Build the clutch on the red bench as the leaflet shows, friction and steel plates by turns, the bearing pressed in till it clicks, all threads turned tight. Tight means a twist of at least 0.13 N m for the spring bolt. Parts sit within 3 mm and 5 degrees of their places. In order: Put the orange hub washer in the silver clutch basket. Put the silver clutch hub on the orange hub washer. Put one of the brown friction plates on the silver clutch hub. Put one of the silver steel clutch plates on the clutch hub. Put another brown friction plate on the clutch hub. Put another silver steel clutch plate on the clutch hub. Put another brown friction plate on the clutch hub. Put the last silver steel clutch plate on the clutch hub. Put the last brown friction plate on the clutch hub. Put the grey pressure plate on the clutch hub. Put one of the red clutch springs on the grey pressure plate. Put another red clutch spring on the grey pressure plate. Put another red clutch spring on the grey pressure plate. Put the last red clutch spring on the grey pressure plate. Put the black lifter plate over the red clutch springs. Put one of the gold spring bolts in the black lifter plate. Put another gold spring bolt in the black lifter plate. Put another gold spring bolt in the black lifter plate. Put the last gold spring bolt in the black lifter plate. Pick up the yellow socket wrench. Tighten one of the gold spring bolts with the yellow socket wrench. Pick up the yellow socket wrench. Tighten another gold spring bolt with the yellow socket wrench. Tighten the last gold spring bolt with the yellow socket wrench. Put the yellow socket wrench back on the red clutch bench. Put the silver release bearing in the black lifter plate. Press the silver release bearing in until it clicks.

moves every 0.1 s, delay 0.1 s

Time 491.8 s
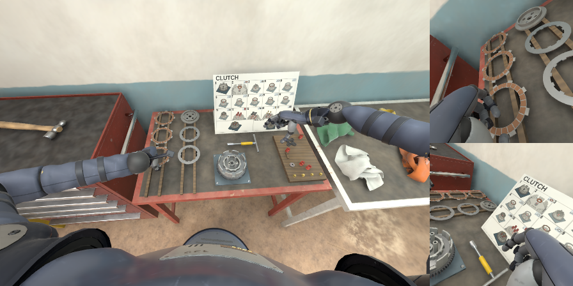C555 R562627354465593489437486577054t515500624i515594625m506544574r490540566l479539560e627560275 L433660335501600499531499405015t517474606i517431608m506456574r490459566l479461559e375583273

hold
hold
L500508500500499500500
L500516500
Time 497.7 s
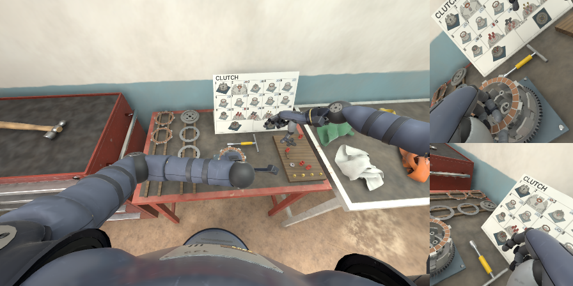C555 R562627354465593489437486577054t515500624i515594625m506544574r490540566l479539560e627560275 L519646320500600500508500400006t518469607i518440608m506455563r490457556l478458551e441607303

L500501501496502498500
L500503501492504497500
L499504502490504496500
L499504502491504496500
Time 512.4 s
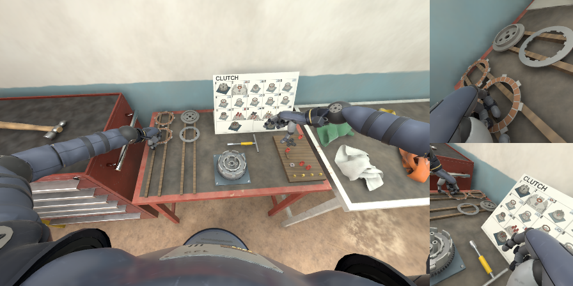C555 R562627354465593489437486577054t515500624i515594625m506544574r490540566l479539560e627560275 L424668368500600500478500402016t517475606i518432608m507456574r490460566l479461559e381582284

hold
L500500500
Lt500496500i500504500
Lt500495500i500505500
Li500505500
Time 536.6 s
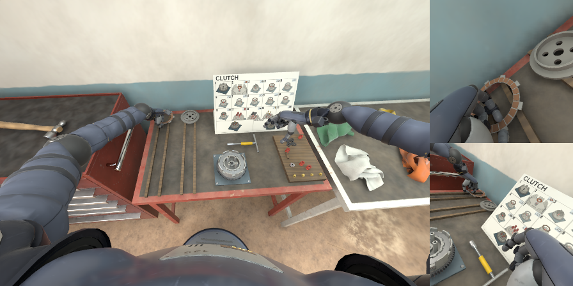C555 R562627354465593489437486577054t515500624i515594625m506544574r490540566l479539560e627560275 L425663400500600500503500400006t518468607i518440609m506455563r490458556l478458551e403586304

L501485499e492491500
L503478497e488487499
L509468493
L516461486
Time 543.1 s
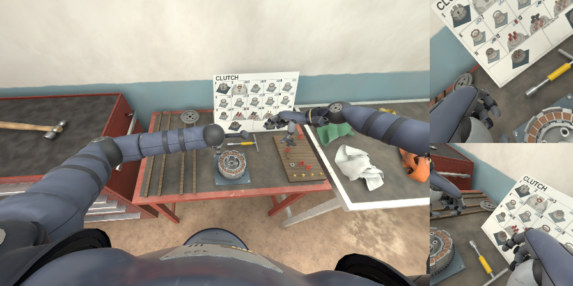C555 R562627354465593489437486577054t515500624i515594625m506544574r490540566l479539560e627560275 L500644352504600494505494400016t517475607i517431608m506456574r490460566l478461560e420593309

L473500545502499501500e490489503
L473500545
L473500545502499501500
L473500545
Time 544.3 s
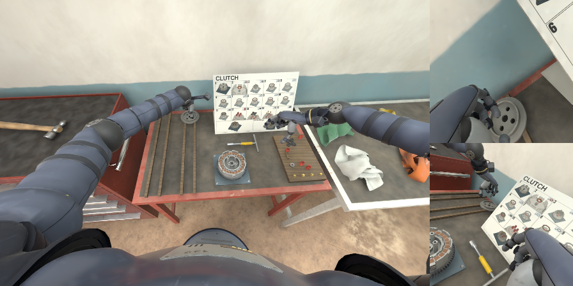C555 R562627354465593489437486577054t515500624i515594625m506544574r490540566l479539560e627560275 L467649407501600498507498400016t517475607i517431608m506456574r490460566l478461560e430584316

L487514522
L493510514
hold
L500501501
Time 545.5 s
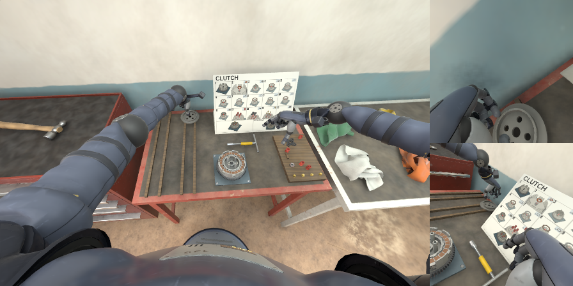C555 R562627354465593489437486577068t515490624i515604624m506544574r490540566l479539560e627560275 L462654416500600499507499400016t517475607i517431608m506456574r490460566l478461560e442582318

hold
hold
hold
Lt500500501i500499502m500500501
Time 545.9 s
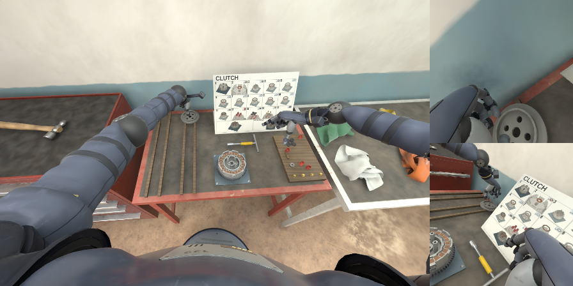C555 R562627354465593489437486577071t515488623i515605624m506544574r490540566l479539560e627560275 L462654416500600499507499400016t517475607i517431608m506456574r490460566l478461560e442582318

Lt500506509i500492511m499499512
Lt500519517i501478517m499487534
Lt499530515i504471513m499456547
Lt498529507i505475505m501443536
Lt498518500i505486499m501455515
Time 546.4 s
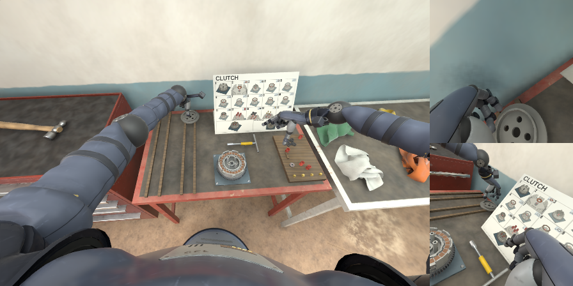C555 R562627354465593489437486577071t515488623i515605624m506544574r490540566l479539560e627560275 L462654416500600499507499400068t517499625i520403625m505430620r490460566l478461560e442582318

Lt499508498m501476501
hold
hold
hold
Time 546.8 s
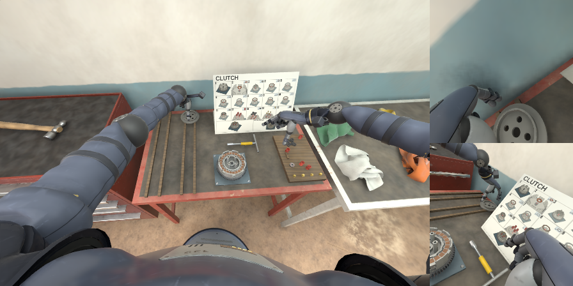C555 R562627354465593489437486577071t515488623i515605624m506544574r490540566l479539560e627560275 L462654416500600499507499400096t516512623i523394624m506394625r490460566l478461560e442582318

hold
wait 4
L500508499501500501500t499495501i500505501m500504500
L501516499m500505500
L501518499t500495501m500501500
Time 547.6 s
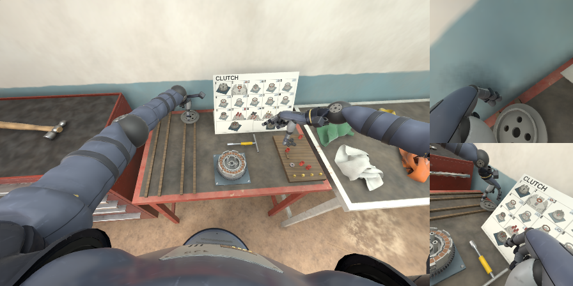C555 R562627354465593489437486577071t515488623i515605624m506544574r490540566l479539560e627560275 L462658416500600500507500400096t515509623i523398625m506397625r490460566l478461560e445583318

L501514498501499500500t500498501m500502500e539495500
L500508498e527496499
hold
hold
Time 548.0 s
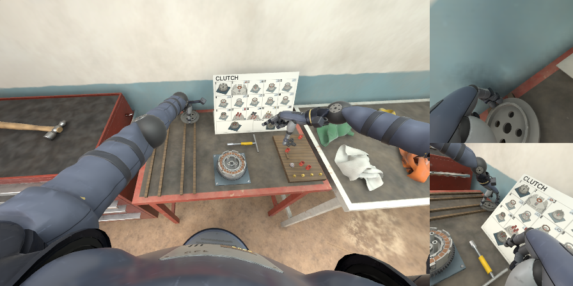C555 R562627354465593489437486577071t515488623i515605624m506544574r490540566l479539560e627560275 L462661415500600501508501400093t515507624i523399625m506399625r490460566l478461560e455582317

hold
L500500499
hold
Lt500495500i500507500m500505500
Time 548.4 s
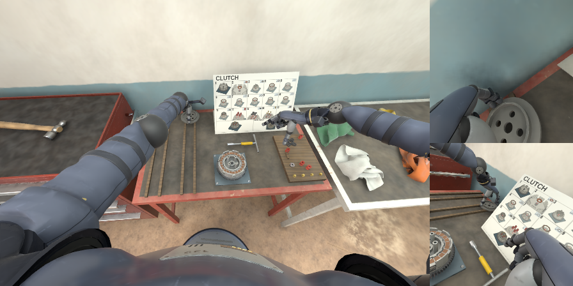C555 R562627354465593489437486577071t515488623i515605624m506544574r490540566l479539560e627560275 L462661415500600501508501400092t515507624i523399625m506399625r490460566l478461560e457581317

hold
Li500506500m500505500
Lt500496499i500499500m500505500
Lt500496500m500505500
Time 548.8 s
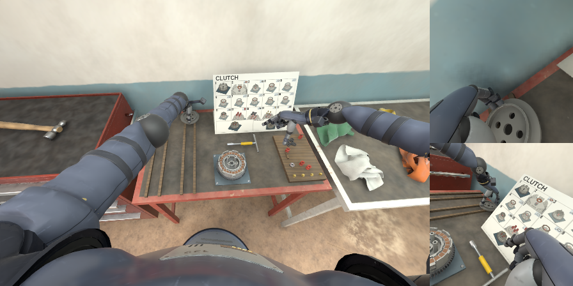C555 R562627354465593489437486577071t515488623i515605624m506544574r490540566l479539560e627560275 L462661415500600501508501400082t515502624i523406625m506405625r490460566l478461560e457581317

Lt500501500m500505500
Lt500489501i500508501m500505500r500500499l501500499
Lt501477501i500514501m500510500r500500497l501500497
Lt501466499i499517501m500514499
Lt501468498r500500497l500500497
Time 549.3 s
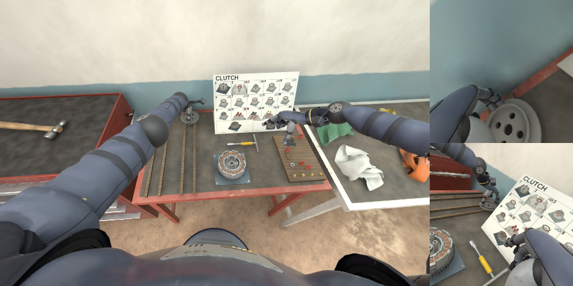C555 R562627354465593489437486577071t515488623i515605624m506544574r490540566l479539560e627560275 L462661415500600501508501400077t515500625i524407625m506407625r490460564l479461558e457582317

Li499516500m500515499r500500497l500500498
Ll500500498
Lr500500497l501499498
hold
Lt502469498r500499497l500499498
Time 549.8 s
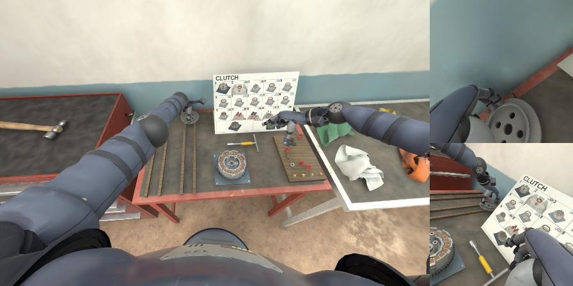C555 R562627354465593489437486577071t515488623i515605624m506544574r490540566l479539560e627560275 L462661415500600501508501400077t515499625i524407625m506407625r491460559l479459554e457581317

hold
R501500500t500503501i500496501 L500499500r499499498l500500498
R505503500500503497500t500511501i500488501 L500494502
R508506499501505495500t500511501i500488501 L500491503r499499499l500499498
R506504499501504496500t500512500i500491499 L500493502500500500500
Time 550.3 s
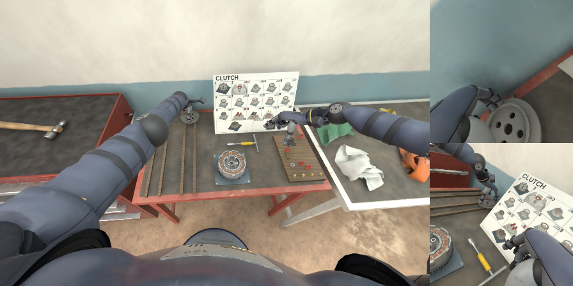C555 R564629354468594490440488579056t515498625i515593626m506544574r490540566l479539560e627559274 L462660416500600501508501400077t515499625i524407625m506407625r490459557l479459552e457581318

Rt500511500i500490500
Rt500512500i500488500 Lr500498499
Rt500512500i500488500
Rt500511500i500489500
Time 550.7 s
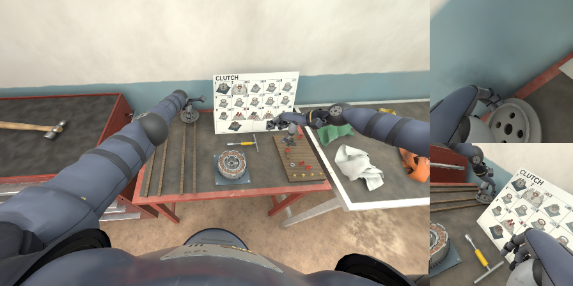C555 R565629354470595491441489580035t515512625i515580625m506544574r490540566l479539560e628558274 L462659416500600500508500400077t515499625i524407625m506407625r490457556l478458551e457580318

Rt500510500i500488500
Rt500509500i500495500
Rt500508500i500494500
Rt500502499i500494499
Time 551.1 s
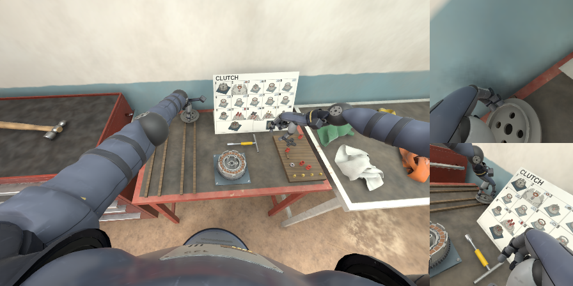C555 R565629354470595491441489580019t515523625i515570626m506544574r490540566l479539560e628558274 L462659416500600501508501400077t515499625i524407625m506407625r490457556l478458551e457580318

Rt501511497i502483496m500500497r500501498l500500498
Rt500503499i500496499m500499500r499500500l501500500
Rt501511498i501492498m500500498r500500499l500500499
Rt499497502i498509502m500500502r500500502l500500501
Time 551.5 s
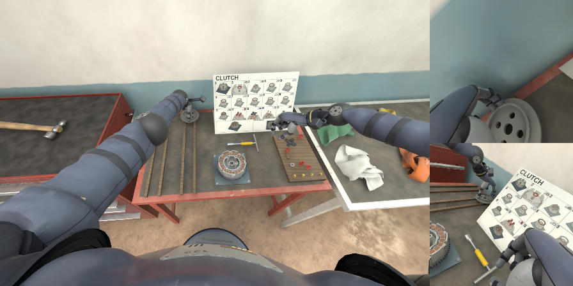C555 R565629354470595491441489580006t516530623i516560624m506543573r490540565l479539559e628558274 L462659416500600501508501400077t515499625i524407625m506407625r490457556l478458551e457580318

hold
Ri499508502
hold
R502501500500501499500t500499500 L500496502e481506500
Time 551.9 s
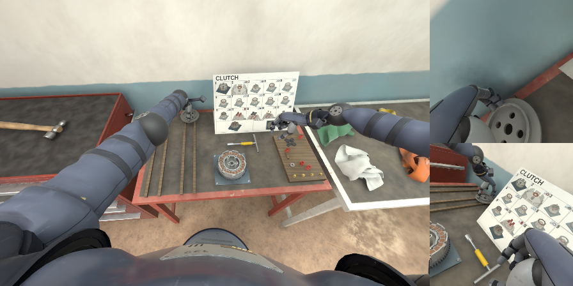C555 R565629354470595491441489580013t515527625i515567626m506544574r490540566l478539559e628558274 L462659416500600501508501400077t515499625i524407625m506407625r490457556l478458551e457580318

R505503500500503497500 L501493500e459516497
R506505499500504496500 L500491497e459517495
R506505499501504495500 L499489496
R513510499501508492500 L503481494
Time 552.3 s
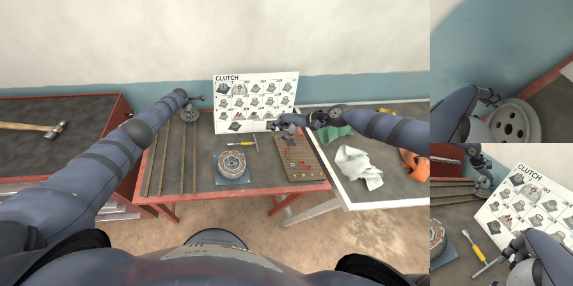C555 R568632354476597493445492583014t515527625i515567626m506544574r490540566l478539559e628556274 L463655415500600501508501400077t515499625i524407625m506407625r490457556l478458551e443586316

R520514500501511489500 L506471491
R522517499501513487500e499483505 L510462486
R522517499502513487500e498489503 L513460479e471503494
R526523500502511489500e500505498 L520469469
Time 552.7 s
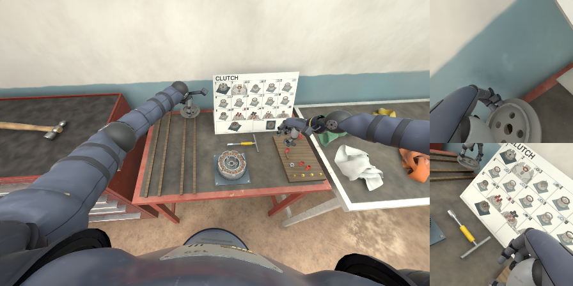C555 R577639354491600498459498591014t515527625i515567626m506544574r490540566l478539560e628550275 L466642409499600501508501400077t515499625i524407625m506407625r490457556l478458551e429587314

R531530501502509491500e502516496 L527484460
R530530501501506494500e501517497 L531494456
R523523500e499510501 L532499455
R512513500e499505501 L532501454
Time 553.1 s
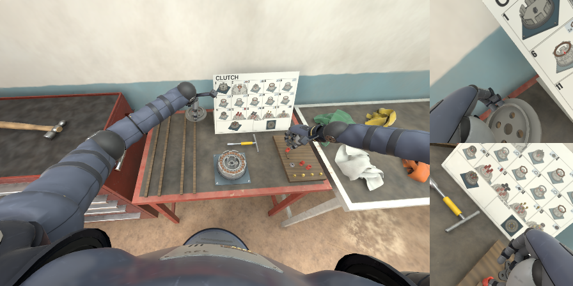C555 R588650354499600499467500594014t515527625i515567626m506544574r490540566l478539560e627556274 L478637392499600502508502400077t515499625i524407625m506407625r490457556l478458551e422593309

R504505500500500499500 L531502453498501499500
L531501453
L532501454
L533501454
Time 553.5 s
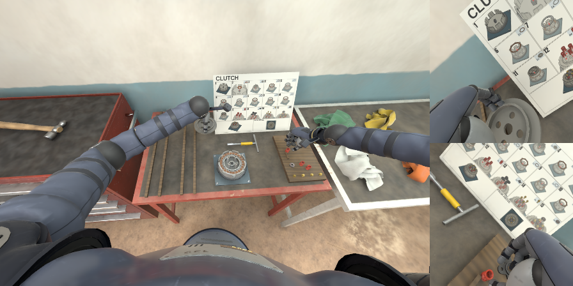C555 R590651354500600499467501594014t515527625i515567626m506544574r490540566l478539560e628556274 L491638373500600501508501400077t515499625i524407625m506407625r490457556l478458551e424599306

L532501454
L531501453e515510497
L531500454e516505501
L530500456e519506500
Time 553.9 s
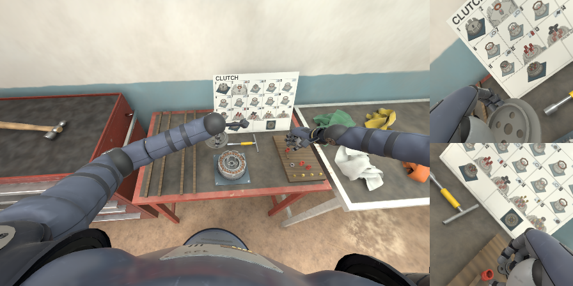C555 R590651354500600499467501594014t515527625i515567626m506544574r490540566l478539560e628556274 L506638351500600501508501400077t515499625i524407625m506407625r490457556l478458551e429603304

L529501458e522509497
L525502463e521509495
L520503471t503469498i498516500
L515505478
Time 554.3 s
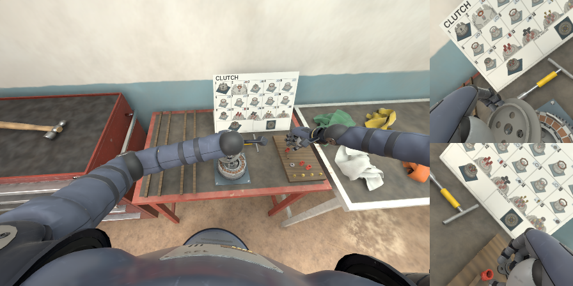C555 R590651354500600499467501594014t515527625i515567626m506544574r490540566l478539560e627556274 L515639337500600500508500400077t516499625i524407625m506407625r490457556l478458551e437607302

L511506482
L507504488
hold
Lt500469498m501514498
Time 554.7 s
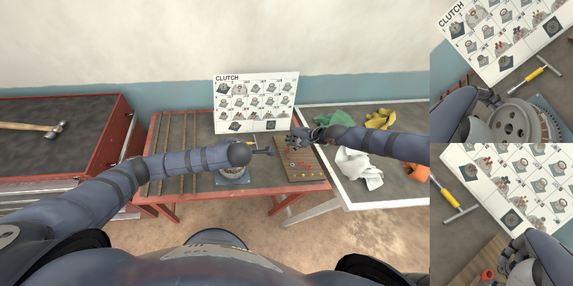C555 R590651354500600499467501594014t515527625i515567626m506544574r490540566l478539560e628556274 L518641332500600500507500400077t517499625i523407625m506408625r490457556l478458551e441609301

hold
hold
hold
L500503501499502501500
L500507502498503501500
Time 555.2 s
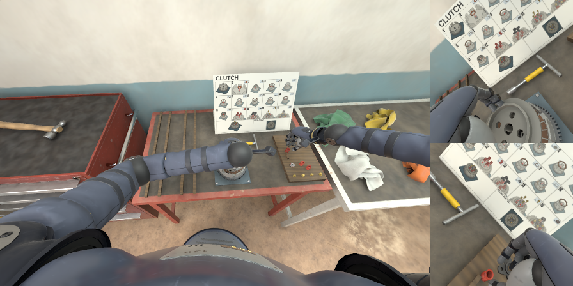C555 R590651354500600499467501594014t515527625i515567626m506544574r490540566l478539560e628556274 L518641332500600500507500400077t517499625i523407625m506408625r490457556l478458551e441608301

L500507501t499469498
L500506500
L499509500
L499512500
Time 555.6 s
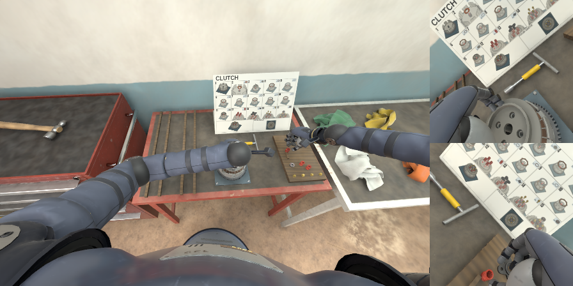C555 R590651354500600499467501594014t515527625i515567626m506544574r490540566l478539560e628556274 L518644333499600498505498400077t515499625i523407625m506408625r490457556l478458551e440609300

L500511499
L500509499
hold
hold
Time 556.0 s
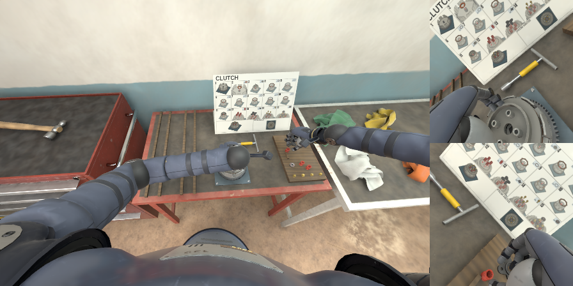C555 R590651354500600499467501594014t515527625i515567626m506544574r490540566l478539560e628556274 L518649333499600498505498400076t515499625i523407625m506408625r490457556l478458551e440610298

L500499500
hold
Lt501477500i499512501m500511500
R499506500 Lt500492501i500504501m500504500
R499513500 Lt500501500i500499500m500499500
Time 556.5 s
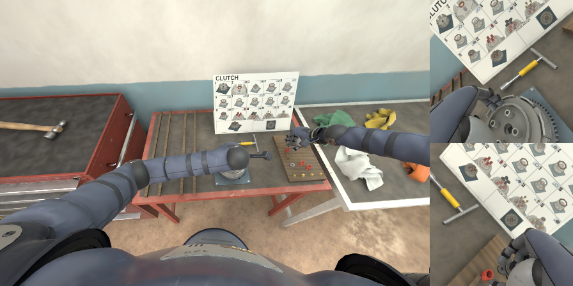C555 R590651354500600499467500594014t515527625i515567626m506544574r490540566l478539560e627557274 L518649333499600498505498400077t515499625i524407625m506407625r490457556l478458551e440610299

R500515500 Lt500502500i500498500m500498500
R500512500 L499498500t500502500i500497500m500497500
R500510500 L496489501
R500508500 L490481504m500498500r500501501l500500501e492492508
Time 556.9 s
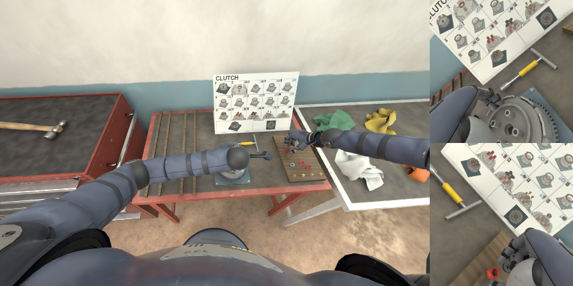C555 R589657354500600499467501594014t515527625i515567626m506544574r490540566l478539560e626560276 L518648333499600498505498400083t515502624i524404626m506405625r490457556l478458551e439610299

R500505500 L476483510r500502503l500502504e478490507
L461490516r500503505l501503504e464491502
L453494520r500501506l500501504e456491498
L451496520501499500500r500501504l500500502e455490496
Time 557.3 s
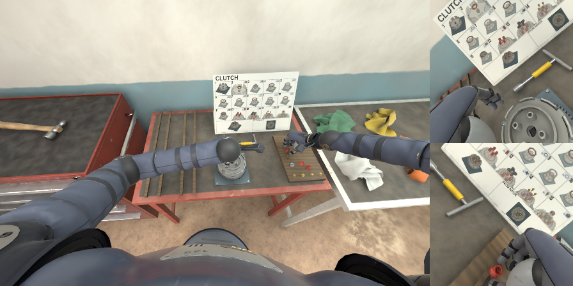C555 R589659355500600499467501594014t515527625i515567626m506544574r490540566l478539560e626561276 L506642338499600498505498400084t515503625i524403626m506403625r490459560l478461554e426606300

L451497520l500500502e456488493
L452497520r500500502e457487491
L452497519r500500502l501500502e459486489
L451497519r500500502e461485488
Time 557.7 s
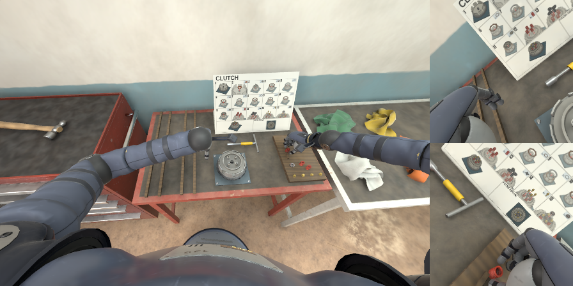C555 R589659355500600499467500594014t515527625i515567626m506544574r490540566l478539560e626561276 L485640347499600499506499400084t515503625i524403626m506403625r490460564l478461557e408600297

L451497520r500500502l500500502e463483487
L452497520500499500500l500500502e466483486
L452496520e469482486
L452497520501499500500e471482485
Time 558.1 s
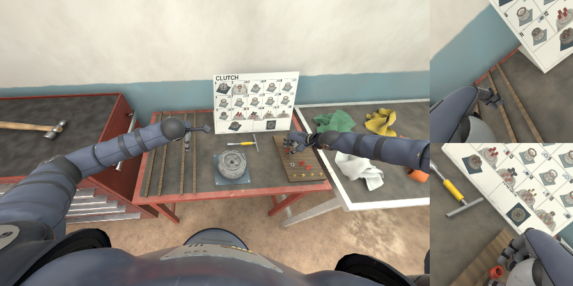C555 R590659355500600499467501594014t515527625i515567626m506544574r490540566l478539560e626561276 L465639355499600499506499400084t515503625i524403626m506403625r490460566l478461559e393593291

L454496520
L457497518
L466498514
L476498510
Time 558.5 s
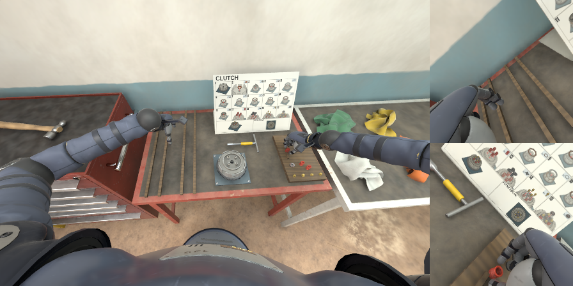C555 R590659355500600499467501594014t515527625i515567626m506544574r490540566l478539560e626561276 L446638363499600500507500400084t515503625i524403626m506403625r490460566l478461560e385587286

L488499505
hold
L500500500
hold
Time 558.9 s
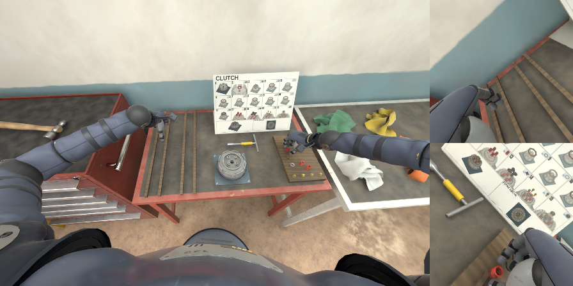C555 R589659355500600499467501594014t515527625i515567626m506544574r490540566l478539560e626561276 L441637365499600500507500400084t515503625i524403626m506403625r490460566l478461560e383586285

Rt500505500i500495500
Rt500506500i500494500
Rt500506500i500494500 L500500500500500499500
Rt500505500i500494500
Rt500505500i501494500
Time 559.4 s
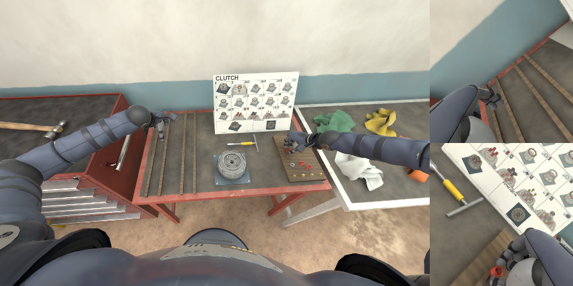C555 R589659355500600499467501594005t515532625i515561626m506544574r490540566l478539560e626561276 L441637365500600500507500400084t515503625i524403626m506403625r490460566l478461560e383586285

Rt501504499i501495499r500500499
Rt501508497i502492497m500500498r500500498l500500498
Rt501512495i502488495m500500497r500500497l501500497
Rt501512496m500500497r500500497
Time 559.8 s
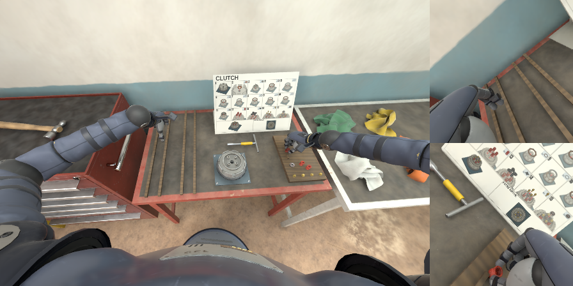C555 R590659354500600499467501594003t515533624i516560626m506544573r490540564l479539558e626561276 L441637365500600500507500400084t515503625i524403626m506403625r490460566l478461560e383586285

Rt501513496i501488496m500500497r500500497l501501497
Rm500500497r500500497
Rm500500497r500500497l500500498
Rm500500497r500500497l500500498
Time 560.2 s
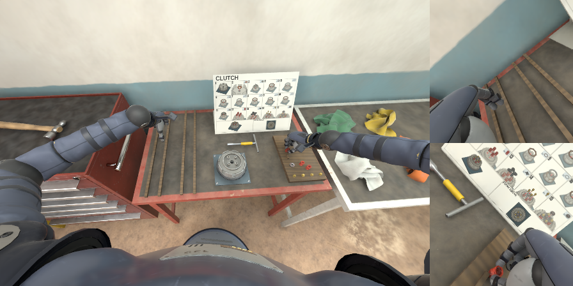C555 R590659355500600499467501594003t515533624i516560626m506544569r490540560l479540554e626561276 L441637365500600500507500400084t515503625i524403626m506403625r490460566l478461560e383586285

R500499500
R500493500m500500497r500501497l500501498
R500487500
R498484499m500500497l500501498
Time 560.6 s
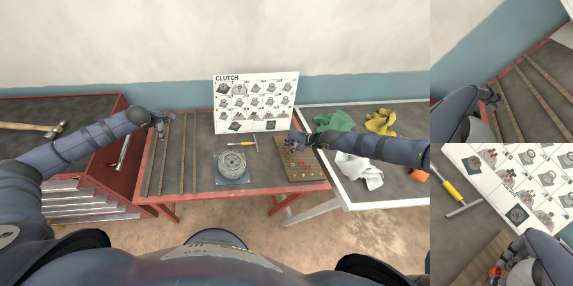C555 R589655355500600499467500594003t515533624i516560626m507544566r491541557l479541552e626559276 L441637365500600500507500400084t515503625i524403626m506403625r490460566l478461560e383586285

R495483498m500500497r499501499
R486479497
R475474495
R465471491500502500500m500501499r500502499e503493496
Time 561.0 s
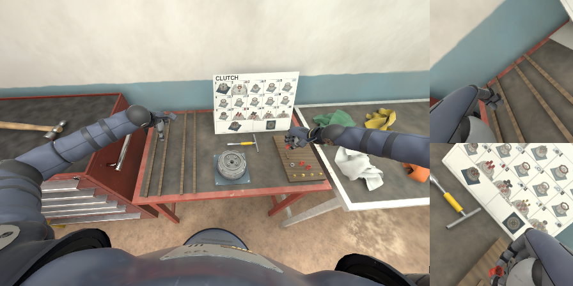C555 R584647353500600500467500594003t515533624i516560626m507544563r490542557l478541551e628557273 L441637365500600500507500400084t515503625i524403626m506403625r490460566l478461560e383586285

R459470490500505500500e500494501
R458478490500510500500
R459488491500514500500
R463495492500517500500
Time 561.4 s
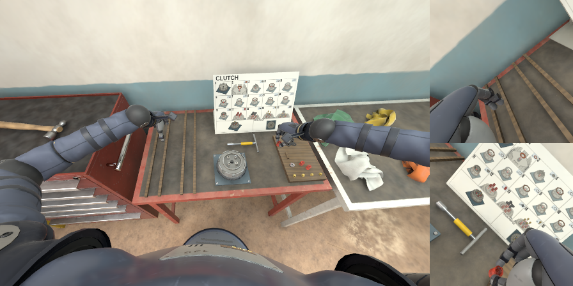C555 R567638349500600500480500598004t515534624i516560626m507545562r490543556l478541551e627557276 L441637365500600500507500400084t515503625i524403626m506403625r490460566l478461560e383586285

R466498493500519500500
R468500492500519500500
R468501492500518500500e477510527
R468501492500518500500
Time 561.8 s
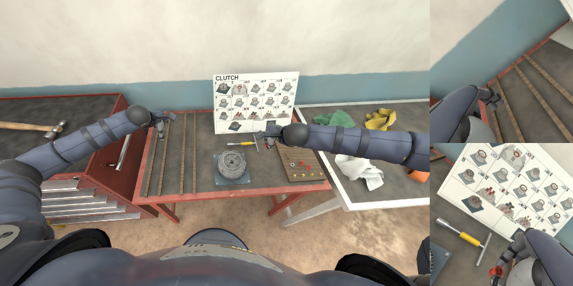C555 R551638345500600500511500599004t515534624i516560626m507545562r490543556l478541551e619563285 L441637365500600500507500400084t515503625i524403626m506403625r490460566l478461560e383586285

R469501493500519500500
R469501492499519500500
R468501493499518500500
R468501492500518500500e462513525
